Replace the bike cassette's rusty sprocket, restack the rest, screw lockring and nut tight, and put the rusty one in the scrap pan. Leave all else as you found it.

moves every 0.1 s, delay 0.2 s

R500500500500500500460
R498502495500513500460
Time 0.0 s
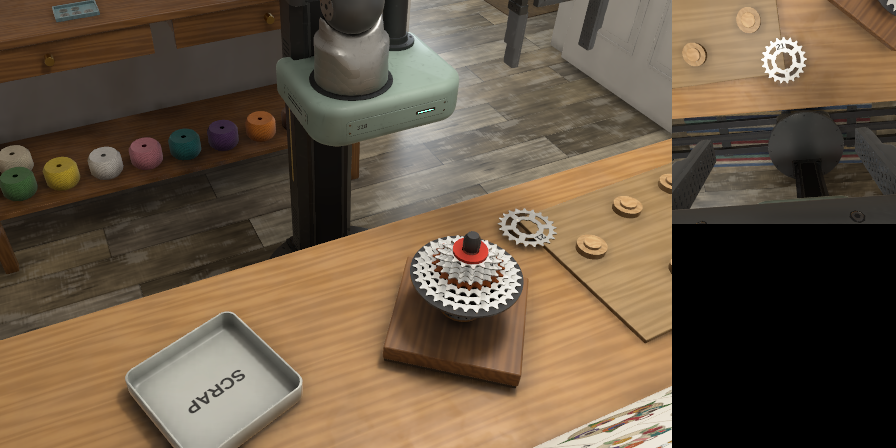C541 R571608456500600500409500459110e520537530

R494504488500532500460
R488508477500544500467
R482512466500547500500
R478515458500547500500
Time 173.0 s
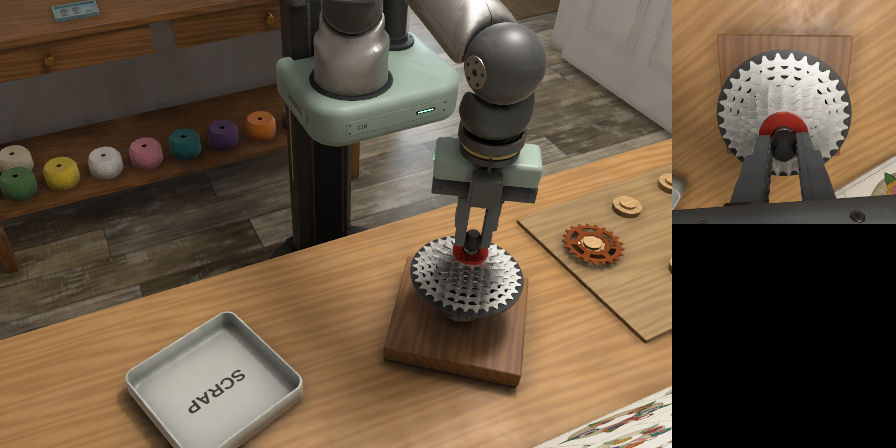C541 R541639399500600500599500484018e503566479

R500501500500524500500
R500501500500547500500
R500501500500555500500
R500501499500555500500
R500501499500555500500
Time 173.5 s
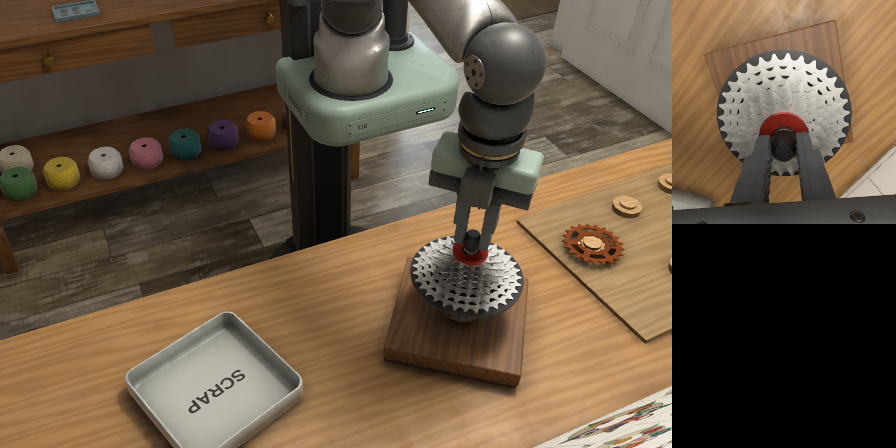C541 R541639399500600500587500451018e505565480

R500501499500555500500
R500501499500555500500
R500501499500556500500
R500501499500556500500
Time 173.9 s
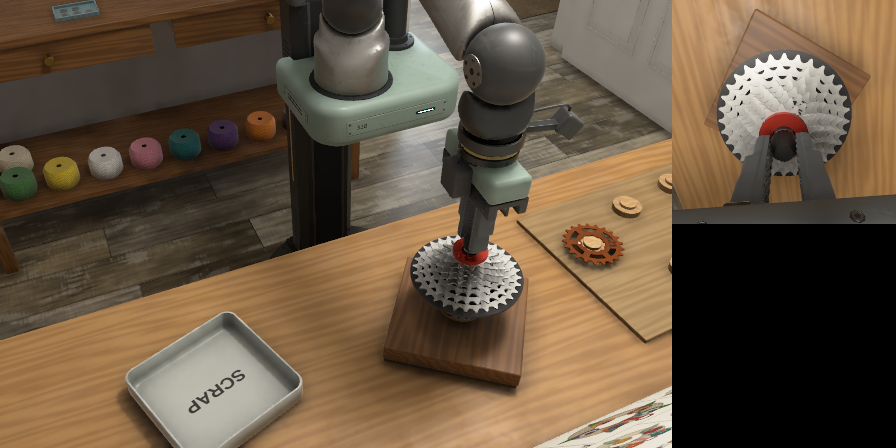C541 R541639399500600500522500402018e510563482

R500502499500555500500
R500502499500555500500
R500502499500556500500
R500502499500556500500
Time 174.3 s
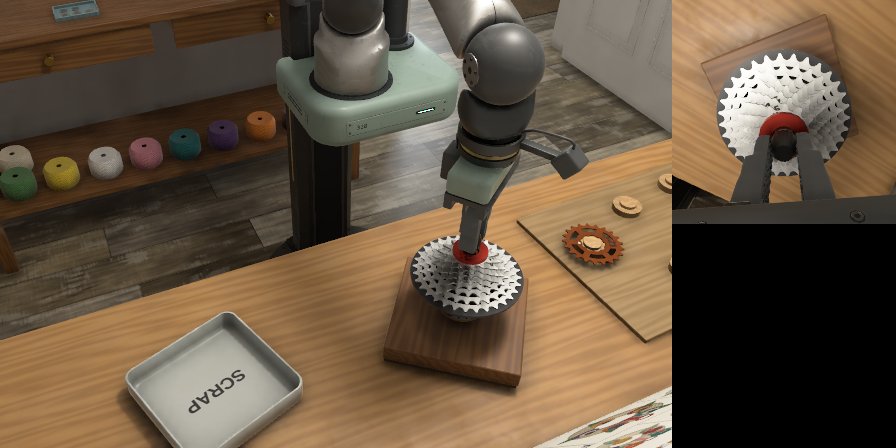C541 R541639399500600500441500419018e516562483

R500502499500555500500
R500502499500555500500
R500502499500555500500e508501501
R500502499500556500500
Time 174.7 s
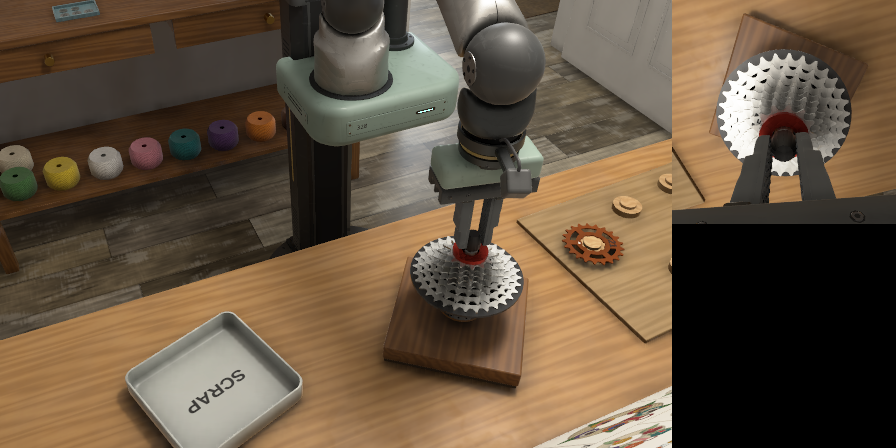C541 R541640399500600500402500480018e521561485

R500502499500555500500
R499502499500555500500
R499502499500555500500
R499502499500555500500
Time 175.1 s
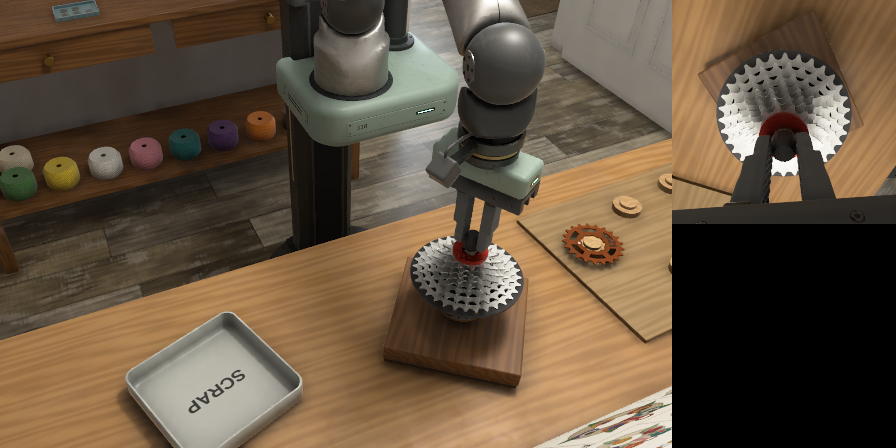C541 R541640399500600500427500568018e525561486

R499502499500556500500
R499502499500556500500
R499502499500554500500
R499502499500549500500
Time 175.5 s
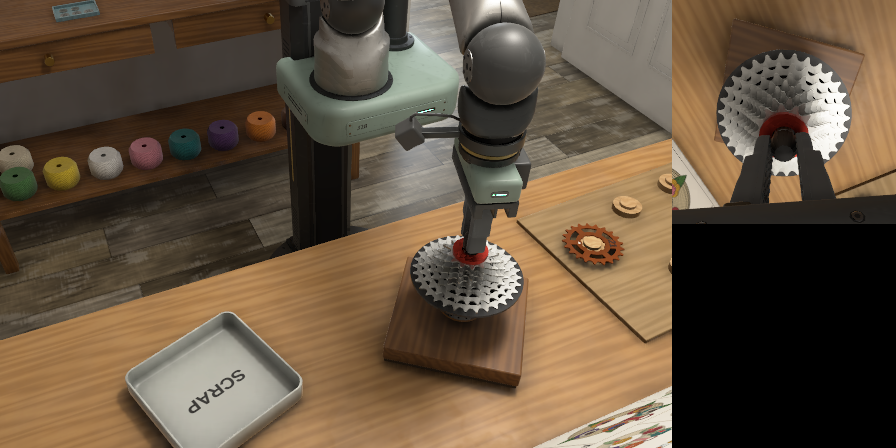C541 R541640399500600500503500600018e530562487

R499502499500541500500
R499502499500529500500
R499502499500519500510
R499502500500510500500
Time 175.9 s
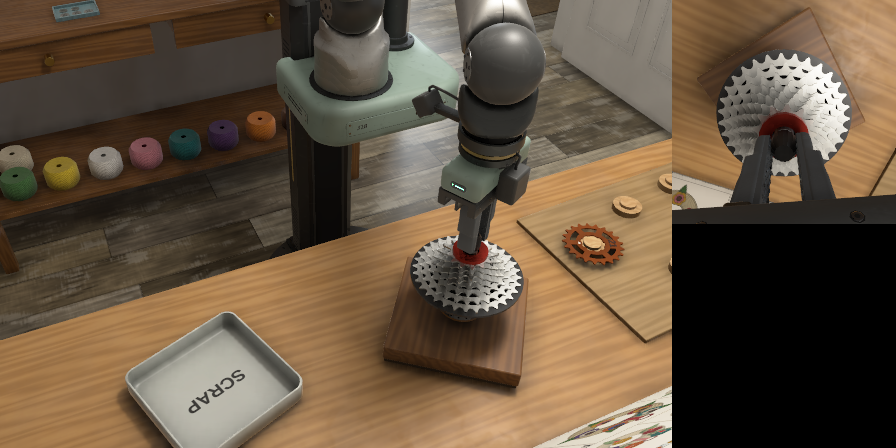C541 R541640399500600500569500572018e535563487

hold
R500500500
hold
hold
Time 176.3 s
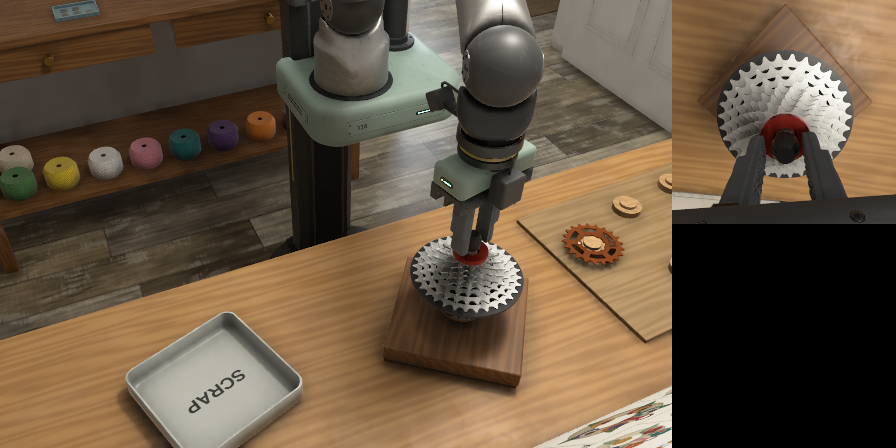C541 R541640399500600500581500558028e536563487

hold
R500500500500476500500
R500500500500453500500
R500500500500446500500
R501500500500445500500
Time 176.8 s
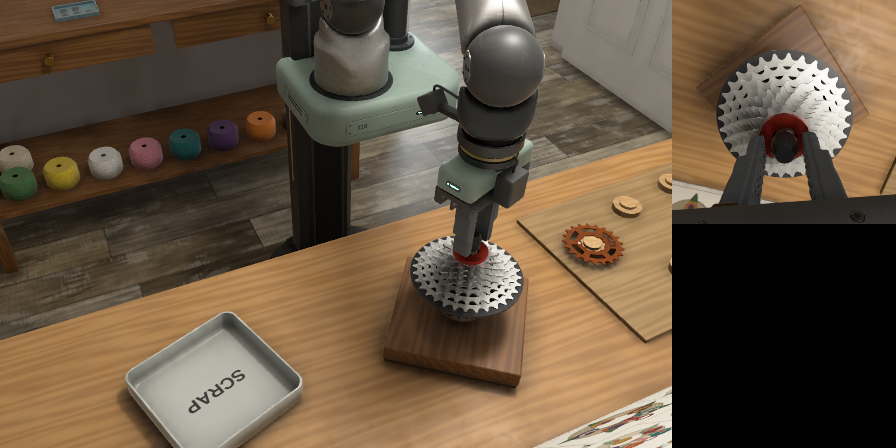C541 R541640399500600500564500577028e535563487

R500500500500444500500
R500500500500445500500
R500500500500445500500
R500500500500445500500
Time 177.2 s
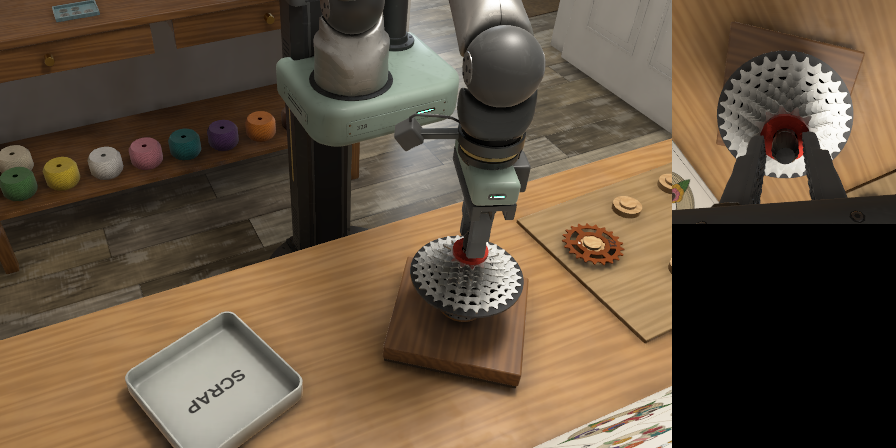C541 R541640398500600500485500599028e530562486

R500500500500445500500
R500500500500445500500
R500500500500445500500
R500500500500445500500
